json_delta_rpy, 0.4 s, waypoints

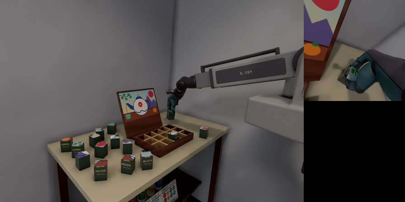R 656 207 87, 3 2 -100, 99 -13 3, 37, tips 16 15 122, 24 67 123, 6 67 123, -8 29 64, -17 31 56. Base. Camera -277 740 390, 90 -38 -22, -38 -92 4

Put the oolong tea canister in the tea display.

{"arm": {"position": {"x": -44.5, "y": 42.6, "z": 8.1}, "rotation": {"roll": 1.2, "pitch": -0.5, "yaw": 26.3}, "grip": 0.25, "thumb": {"thumb_x": 1.1, "thumb_y": 11.1, "thumb_z": -2.0}, "index": {"index_x": -0.7, "index_y": -6.5, "index_z": -1.0}, "middle": {"middle_x": -0.4, "middle_y": -5.5, "middle_z": -2.0}, "ring": {"ring_x": -0.1, "ring_y": 0.0, "ring_z": -0.4}, "little": {"little_x": 0.5, "little_y": 0.0, "little_z": 0.6}}, "base": {"forward": -0.1, "left": -0.1, "turn_left": 0.0}}
